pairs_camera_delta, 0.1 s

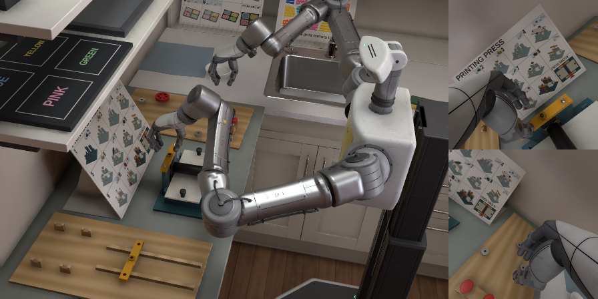R -4 -244 2031, -5 80 60, -98 -16 12, 28, tips 15 29 134, 24 72 136, 7 72 135, -11 73 131. L -175 -11 1759, -7 78 62, 96 22 -17, 35, tips 14 -25 134, 25 -76 135, 7 -77 135, -12 -77 131. Base. Camera 1235, 6 -80 -60

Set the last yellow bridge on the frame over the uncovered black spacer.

R: position x=+0 y=+0 z=-1 rotation rx=+0.1 ry=+0.0 rz=+0.0 grip=+1 thumb thumb_x=+0 thumb_y=+0 thumb_z=+0 middle middle_x=+0 middle_y=+0 middle_z=+0 ring ring_x=+0 ring_y=+0 ring_z=+0 | L: position x=-13 y=+33 z=-51 rotation rx=-0.3 ry=-0.3 rz=-0.6 grip=+1 thumb thumb_x=+0 thumb_y=+0 thumb_z=+0 index index_x=+0 index_y=+0 index_z=+0 middle middle_x=+0 middle_y=+0 middle_z=+0 ring ring_x=+0 ring_y=+0 ring_z=+0 | base forward=+0 left=+0 turn_left=+0.0
